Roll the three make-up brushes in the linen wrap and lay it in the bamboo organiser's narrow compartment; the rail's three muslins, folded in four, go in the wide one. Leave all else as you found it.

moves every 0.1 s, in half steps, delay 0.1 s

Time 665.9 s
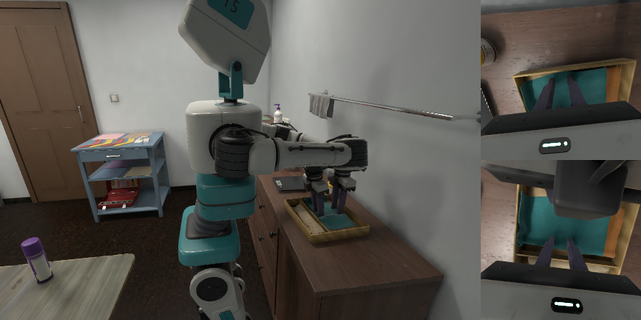C520 R586645458520598503520499402031e573551386 L607645463500600500521500402032e550566510

hold
hold
hold
R500502500
R502504500 L500502500
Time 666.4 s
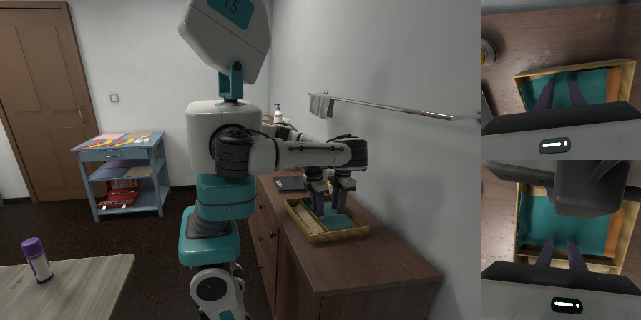C520 R586645458520598503520499402031e573551386 L607645463500600500521500402032e550566510

R502506500 L500504500
R500506500
R500506500
R500506500500500500490 L500502500500500500468
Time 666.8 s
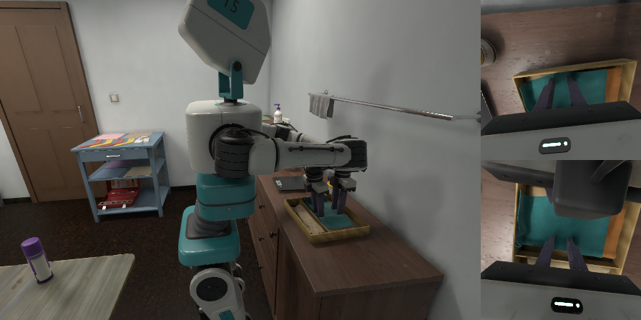C520 R586646458520598503520499402031e573551386 L607645463500600500521500402032e550567509

R500506500500500500490
R500506500500500500490
hold
R500506498500500500490
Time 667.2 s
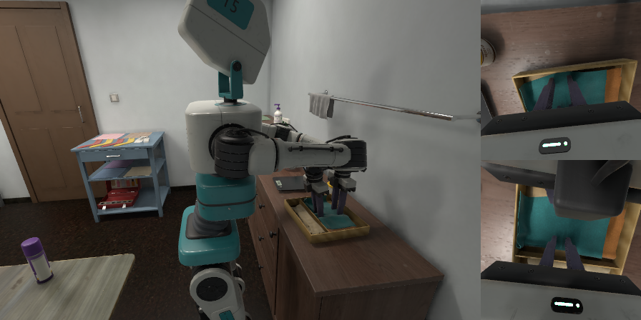C520 R586646458520598504520499402022e573552386 L607646463500600500521500402014e550567509

R500506498500500500490
R500504498500500500494 L500502500
R500504498500500500494 L500504500
L500504500
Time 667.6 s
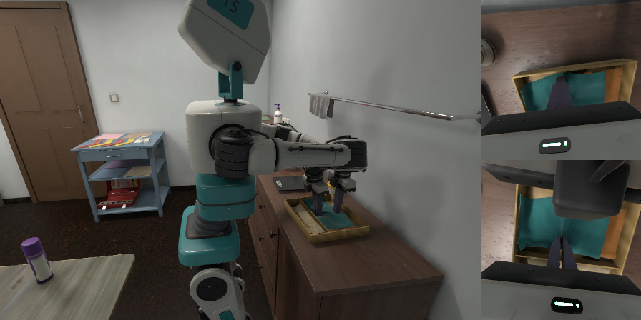C520 R586646458520598504520500402004e573552386 L607646463500600500521500402000e550567509

R500506498498500500495 L500504500
hold
L500504500
hold
hold
L500506500
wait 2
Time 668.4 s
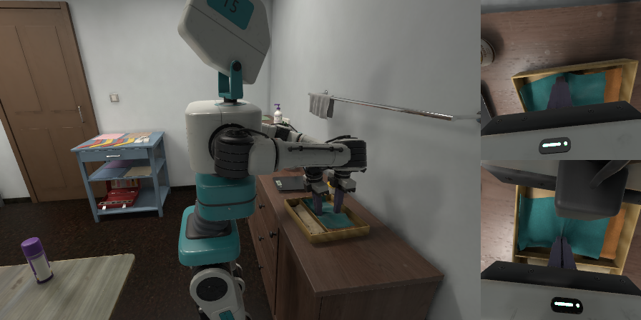C520 R586646458521598503520499402002e573552386 L607646463500600500521500402000e550567509

L500498500500500500510
L498490500500500502524
L498484500
L498484500500500504532
L494490499
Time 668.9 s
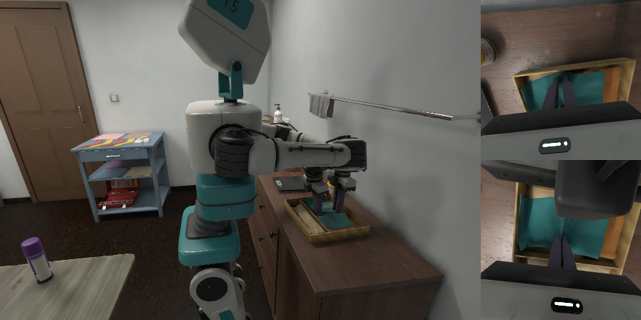C520 R586646458520598503520499402002e573552386 L607644463499600500521500402032e550566509

L492494499500502504500
L494500499
L496506498500500502500
L496512500
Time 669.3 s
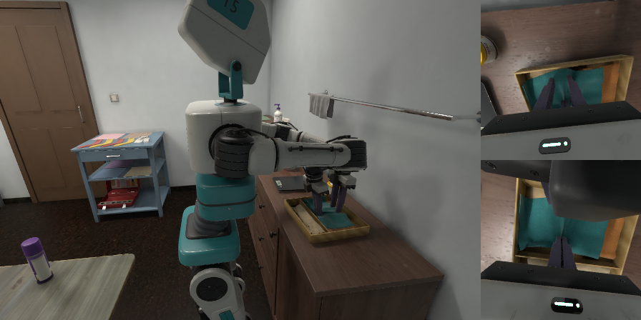C520 R586646458520598503520499402002e573551386 L606643462496600500520500402033e550566509

L498514500
L500514500
L502510500
hold
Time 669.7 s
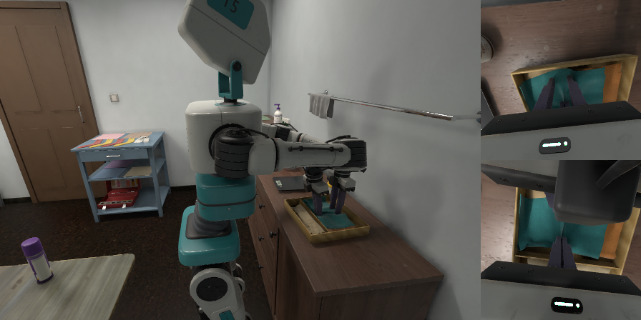C520 R586646458520598503520499402002e573551386 L605645462496600500520500402033e550567509

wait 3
L500502500
L500504500
hold
L500504500
hold
L500506502
hold
hold
L500506500500500500490
L500506500500500500490
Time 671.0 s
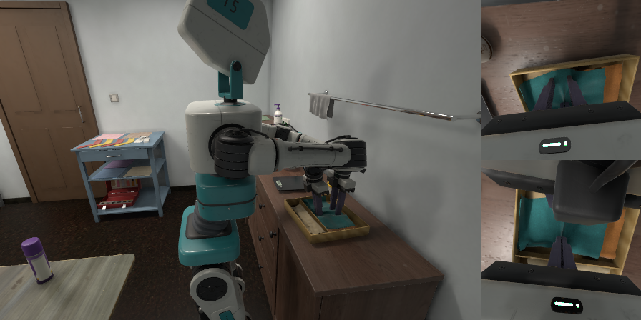C520 R586646458521598503520499402002e573552386 L605646462496600499520500402033e550567509

L500504502502500500490
L500506502502500502490
L500506502500500502490
L500506502500500500490
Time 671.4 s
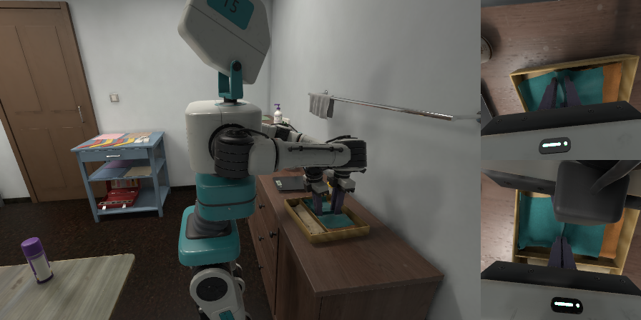C520 R586646458521598503520499402002e573552386 L605646462496600499520500402013e550567509

L500504502502500500493
L500506502502500500495
hold
hold
